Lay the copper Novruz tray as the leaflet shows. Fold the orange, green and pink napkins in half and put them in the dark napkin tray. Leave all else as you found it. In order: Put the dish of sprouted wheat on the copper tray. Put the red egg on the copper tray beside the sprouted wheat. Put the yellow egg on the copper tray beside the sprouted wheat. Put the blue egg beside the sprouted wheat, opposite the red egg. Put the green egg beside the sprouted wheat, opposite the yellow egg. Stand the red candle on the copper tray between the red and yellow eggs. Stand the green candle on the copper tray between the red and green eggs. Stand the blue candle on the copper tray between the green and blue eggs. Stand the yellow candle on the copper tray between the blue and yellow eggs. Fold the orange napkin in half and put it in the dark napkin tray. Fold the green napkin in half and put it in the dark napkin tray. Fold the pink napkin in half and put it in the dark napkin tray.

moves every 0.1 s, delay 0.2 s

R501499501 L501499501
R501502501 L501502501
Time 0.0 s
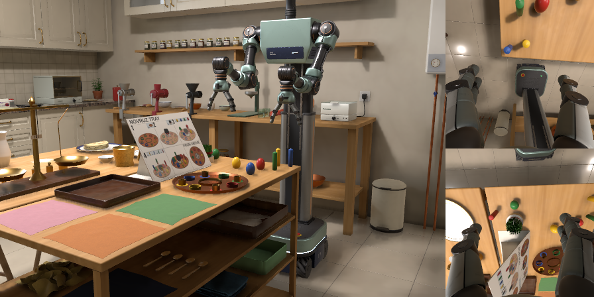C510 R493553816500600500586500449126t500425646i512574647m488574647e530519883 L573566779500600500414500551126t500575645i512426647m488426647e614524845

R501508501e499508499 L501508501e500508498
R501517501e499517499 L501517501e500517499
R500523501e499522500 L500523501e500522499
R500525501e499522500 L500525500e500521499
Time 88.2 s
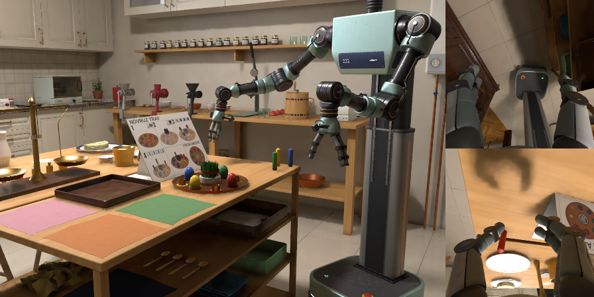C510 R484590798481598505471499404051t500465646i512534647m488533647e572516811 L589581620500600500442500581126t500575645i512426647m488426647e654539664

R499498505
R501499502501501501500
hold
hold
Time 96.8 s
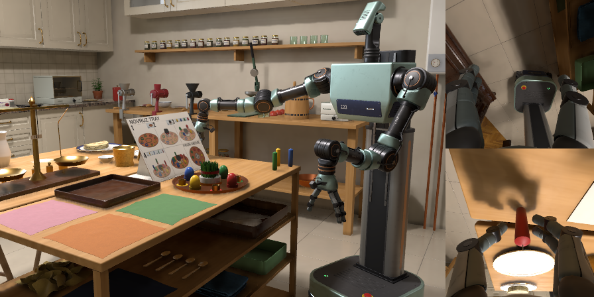C510 R460606821480598507465500406041t500470645i512528647m488529647e549543799 L589631620500600500442500581126t500575645i512426647m488426647e654589664

Rt500504501i500495500
Rt500505500i500495500m500494500
Rt500506500i500495500m500494500
Rt500506500i500495500m500494500
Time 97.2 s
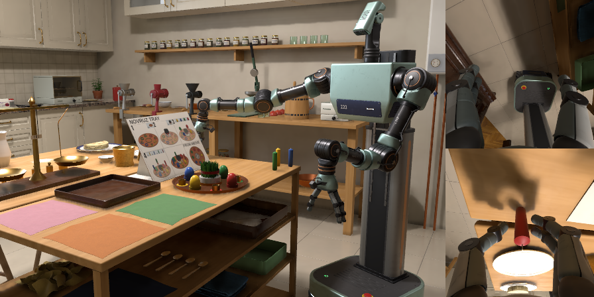C510 R460606821480598507465500406036t500472646i512526647m488525647e549542799 L589631620500600500442500581126t500575645i512426647m488426647e654589664

Rt500506500i500495500m500494500
Rt500506500i500495500m500494500
Rt500506500i500495500m500494500
Rt500506500i500495500m500494500
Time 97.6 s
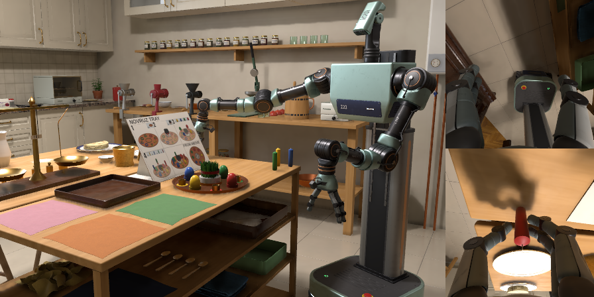C510 R460606821480598507465500406023t500480646i512520647m488519647e549542799 L589631620500600500442500581126t500575645i512426647m488426647e654589664

Rt500501500i500495500m500499500
Rt500504498i500498499m500497498
Rt500508496i500495497m500494497
Rt500511495i500494497m500492497
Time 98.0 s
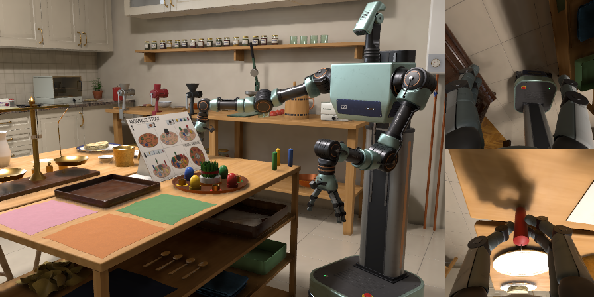C510 R460606821480598507465500406015t500483646i512516647m488515648e549542799 L589631620500600500442500581126t500575645i512426647m488426647e654589664

Rt500510496i500493497
hold
hold
R502497499i500492497m500492497 L501498500
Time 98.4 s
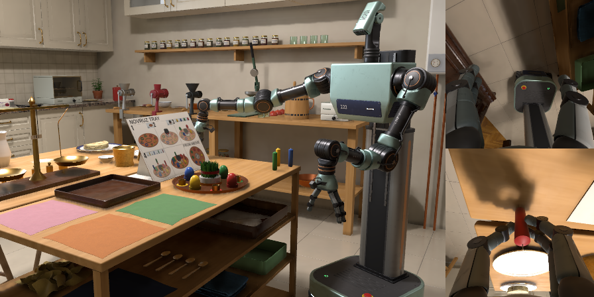C510 R460606821480598507465500406013t500485645i512516646m488514647e549542799 L589631620500600500442500581126t500575645i512426647m488426647e654589664

R502494499e500497499 L501496500e499496499
R502490500t500510496e500492499 L501492500e499491499
R503486500e499487499 L501487499e499487499
R503482500e499483498 L502483499e499483499
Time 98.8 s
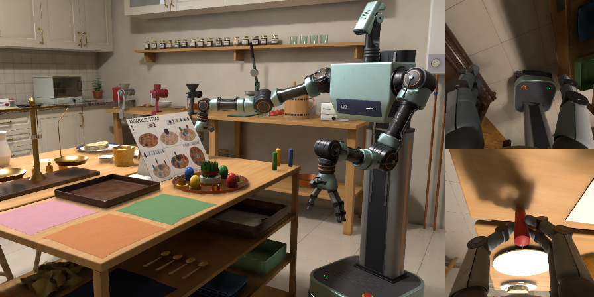C510 R460605821480598507465500406013t500485645i512516646m488514646e549542799 L589630620500600500442500581126t500575645i512426647m488426647e654588664

R502479499e499480499 L502480500e499480500
R502475499e500479499 L501477500e499478500
R503472499e500479501 L501474500e498478499
R503473500e500478500 L501474500e498478499
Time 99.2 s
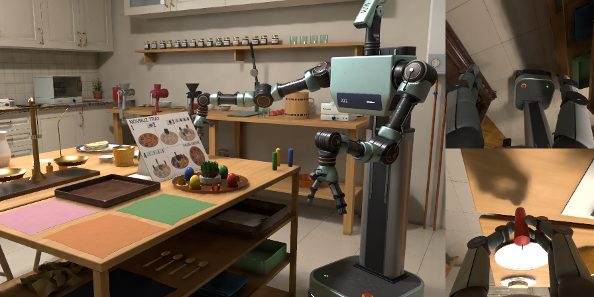C510 R460598821480598507465500406013t500485645i512516646m488514646e549535799 L589622620500600500442500581126t500575645i512426647m488426647e654582664

R502476500e499478499 L501477500e498478500
R502477499e499478498 L501478500e499478499
R502477499e499478498 L501478500e499478499
R502477499e499478498 L501478500e499478499
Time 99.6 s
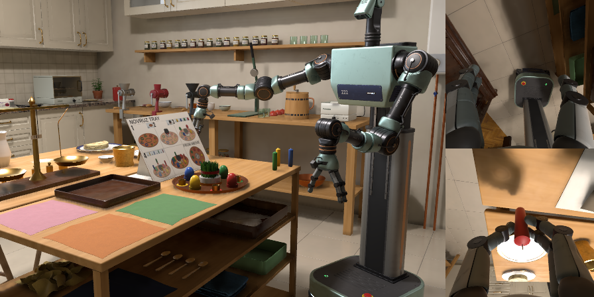C510 R460587821480598507465500406013t500485645i512516646m488514646e550526800 L589611620500600500442500581126t500575645i512426647m488426647e653572664

R502477500e499478498 L501478500e499479499
R502478500e499479498 L501479500e499479499
R502479500e499480498 L502480500e499480499
R503479499e499480498 L502481500e499480499
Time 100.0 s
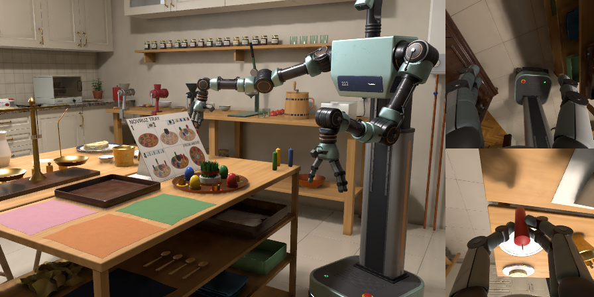C510 R460578821480598507465500406013t500485645i512516646m488514646e550517800 L589602620500600500442500581126t500575645i512426647m488426647e653563664

R503479499e499480498 L501481500e499479499
R503478499e499479499 L501479500e499479499
R502477499e499479498 L501478499e499479499
R502477500e499479498 L502478499e499479499
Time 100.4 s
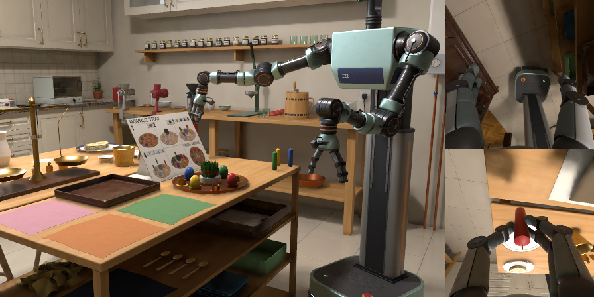C510 R460569821480598507465500406013t500485645i512516646m488514646e550509800 L589594620500600500442500581126t500575645i512426647m488426647e653555664

R502479500e499479498 L502480500e499479499
R503479500e499479498 L501480500e499479500
R503478499e499479498 L501479500e499479500
R503477499e499479499 L501478500e499479499
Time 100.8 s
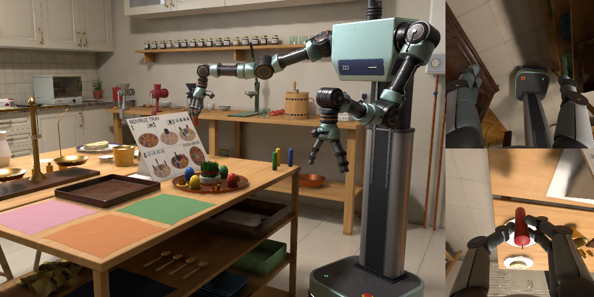C510 R460561821480598507465500406013t500485645i512516646m488514646e550500800 L589585620500600500442500581126t500575645i512426647m488426647e653546664

R502477499e499478498 L502479500e499478500
R503478500e499478498 L502480500e499479499
R503477500e499478498 L502478500e499478499
R503477500e499478498 L501478500e499478499
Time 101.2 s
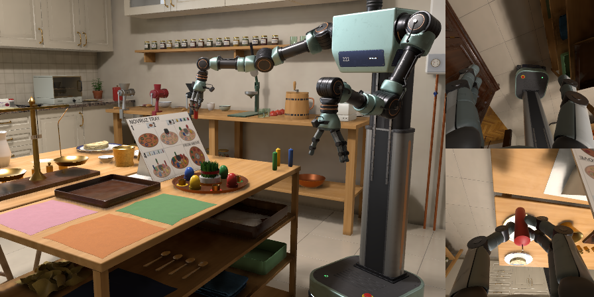C510 R460552821480598507465500406013t500485645i512516646m488514646e550491800 L589576620500600500442500581126t500575645i512426647m488426647e653537664

R502478499e499478498 L501479500e499478499
R502477499e499478498 L501478500e499478499
R503477499e499478498 L502478499e499478499
R503476500e499478498 L502477499e499478499
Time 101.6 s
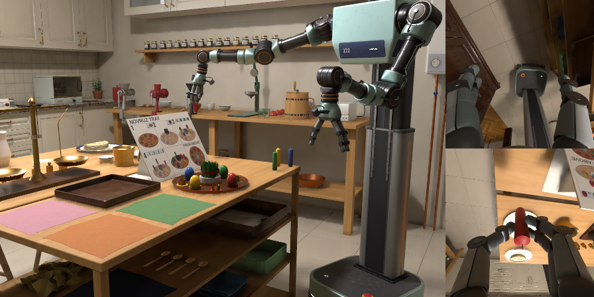C510 R460543821480598507465500406013t500485645i512516646m488514646e550482800 L589567620500600500442500581126t500575645i512426647m488426647e653528664

R503477500e499478498 L502478500e499478499
R503480500e498478497 L501482500e499479500
R503484499e498479495 L501485500e500480500
R502489499e498485496 L502490500e500486499
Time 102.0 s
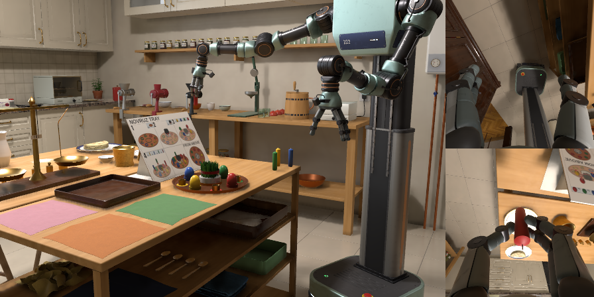C510 R460534821480598507465500406013t500485645i512516646m488514646e550473800 L589558620500600500442500581126t500575645i512426647m488426647e653519664

R503493499e499493497 L502494500e499493499
hold
hold
hold
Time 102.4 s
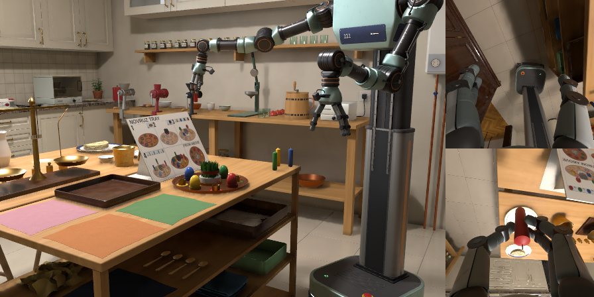C510 R460530821480598507465500406013t500485645i512516646m488514646e549467799 L589555620500600500442500581126t500575645i512426647m488426647e654513664

R505498498
R510500495500499500500
R517503491500497500500
R523505487500495501500
R529508483500495501500
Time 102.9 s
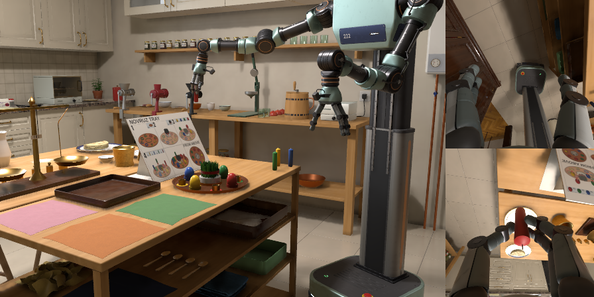C510 R461531820480598507465500406013t500485645i512516646m488514646e551469802 L589555620500600500442500581126t500575645i512426647m488426647e654513664

R532509480500494500500
R533509478499493499500
R533510477499493500500
R533510477499494500500
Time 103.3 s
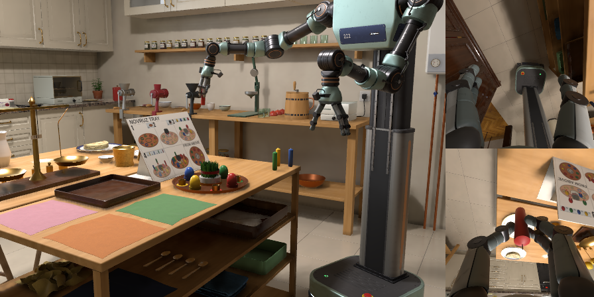C510 R472535813479598507473501404013t500485645i512516646m488514646e564474816 L589554620500600500442500581126t500575645i512426647m488426647e654513664

R534510477499494500500 L501499499
R533510476499493500500
R532510475500493500500
R531510474500493499500
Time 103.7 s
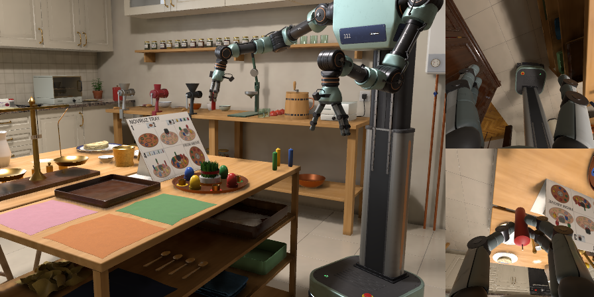C510 R486540803479598504482500402013t500485645i512516646m488514646e571465828 L589555620500600500442500581126t500575645i512426647m488426647e654513664

R530510473499493499500
R529510472499493500500
R529510471500493500500
R528510470499492500500
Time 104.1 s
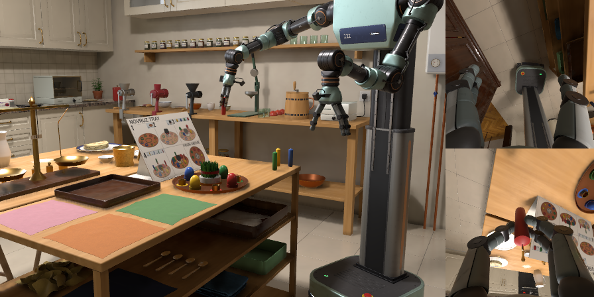C510 R498545792479598502493500400013t500485645i512516646m488514646e572457832 L589555620500600500442500581126t500575645i512426647m488426647e654513664

R526510470499492500500
R525510470500493499500
R523510468500493500500
R523510467500493500500
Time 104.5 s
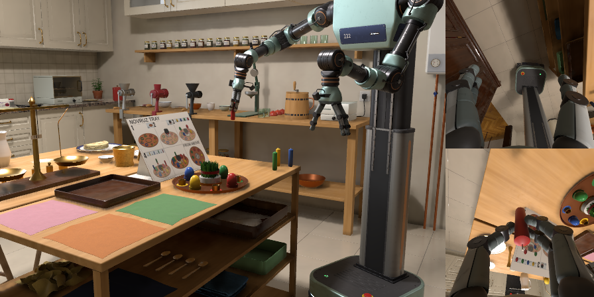C510 R510551779479598499504500400013t500485645i512516646m488514646e577467832 L589554620500600500442500581126t500575645i512426647m488426647e654513664

R523510466500493500500
R523510466500493500500
R523511466500493500500
R522510467500493501500
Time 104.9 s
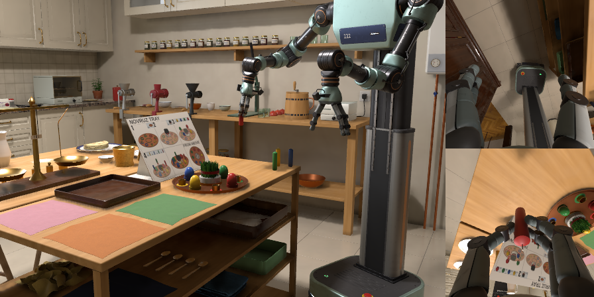C510 R519555765480598497514500401013t500485645i512516646m488514646e586488824 L589555620500600500442500581126t500575645i512426647m488426647e654513664

R523511467500493501500
R523511466500492500500
R523511466500492500500
R522510467500493500500
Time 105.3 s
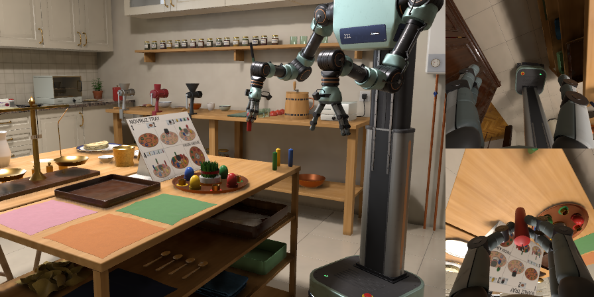C510 R529561751479598495525500403013t500485645i512516646m488514646e597505810 L589554620500600500442500581126t500575645i512426647m488426647e654513664

R522510467500493500500
R522511467500493500500
R523511467500493500500
R521510470500494500500
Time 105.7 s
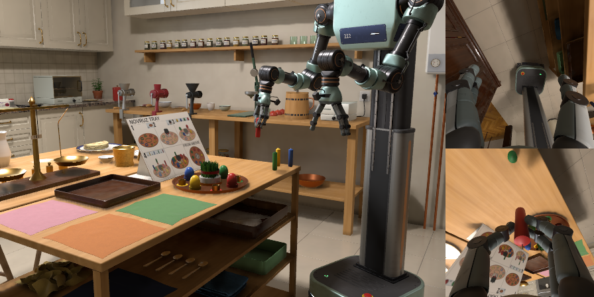C510 R538566736480598492536500407013t500485645i512516646m488514646e609516792 L589555620500600500442500581126t500575645i512426647m488426647e654512664

R518508473500494500500
R513506480500495501500
R509503488
R505501494500499500500
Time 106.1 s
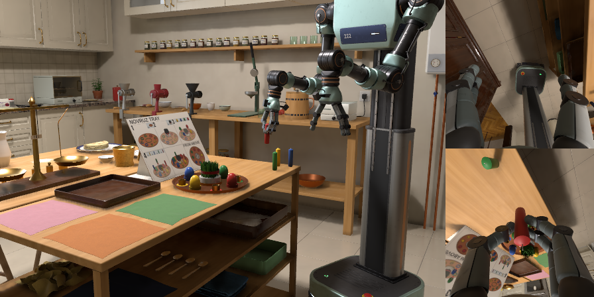C510 R547571723482598491545500411013t500485645i512516646m488514646e621520775 L589555620500600500442500581126t500575645i512426647m488426647e654513664

hold
hold
hold
R501499501
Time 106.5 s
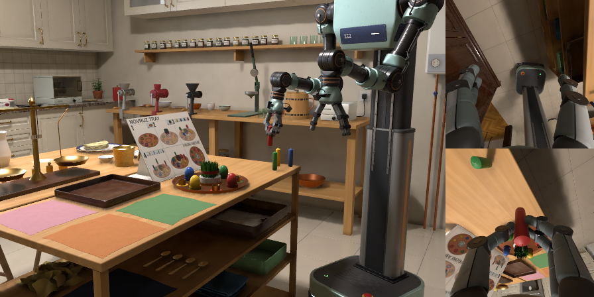C510 R549572719481598490547500412013t500485645i512516646m488514646e625520771 L589555620500600500442500581126t500575645i512426647m488426647e654513664

R501500501
R500500502
hold
hold
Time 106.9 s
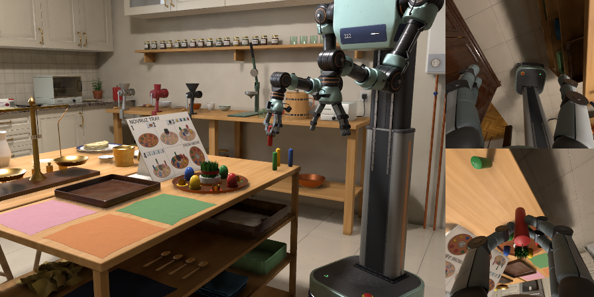C510 R549572719481598490547500412013t500485645i512516646m488514646e624520771 L589555620500600500442500581126t500575645i512426647m488426647e654513664

hold
hold
B503503497
B508508493
B513513489
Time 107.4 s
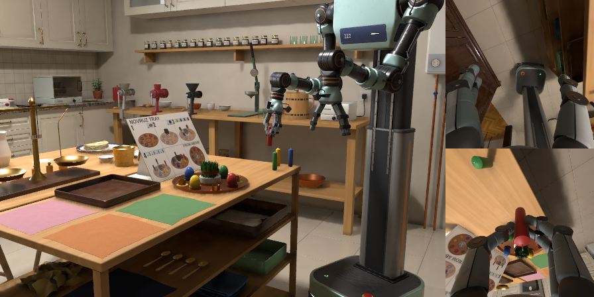C510 R548572720481598490547500412013t500485645i512516646m488514646e624520771 L589555620500600500442500581126t500575645i512426647m488426647e654513664

B517517486
R501500497 B523523481
B527527477
B531531474
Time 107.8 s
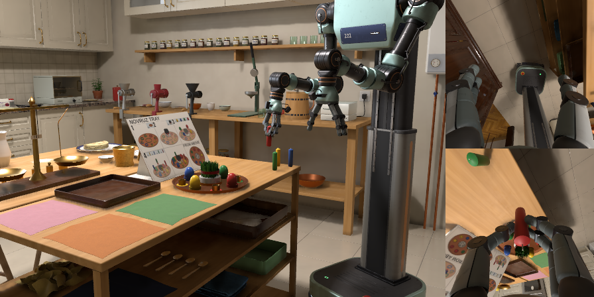C510 R547572717481598491544500410013t500485645i512516646m488514646e624520766 L585554616500600500444500583126t500575645i512426647m488426647e650512657

B535534471
B539538467
B543541464
B545542463
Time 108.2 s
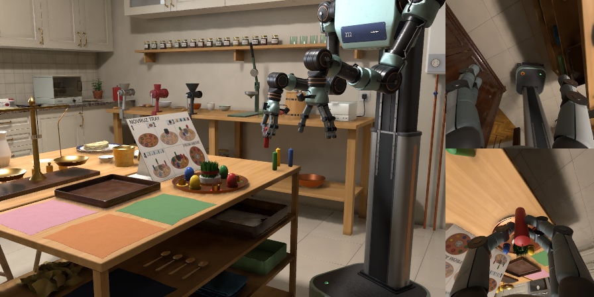C510 R543572708480598492537500407013t500485645i512516646m488514646e624520751 L573554604500600500451500587126t500575645i512426647m488426647e641512641

B548545460
B548546459
B552550457
B552550457
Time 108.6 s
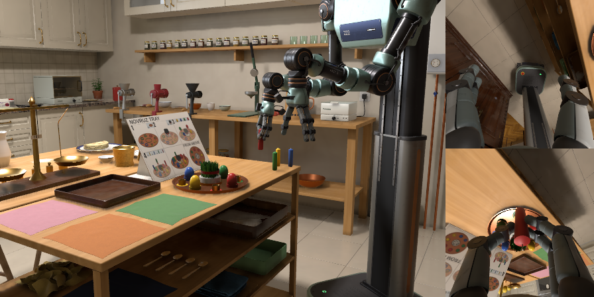C510 R536572695480598495527500404013t500485645i512516646m488514646e621520730 L554555589500600500461500592126t500575645i512426647m488426647e626512619

Rt500509497i500491497m500491497 B553550456
B553550456
B554551456
B551549457
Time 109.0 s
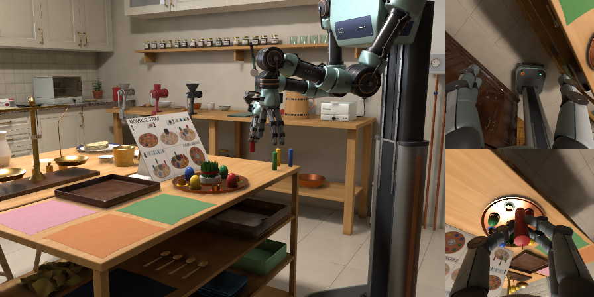C510 R526572682479598497514500401013t500485645i512516646m488514646e614520706 L530555575500600500473500596126t500575645i512426647m488426647e605512595

B550547458
B549546459
B546544462
B543542464
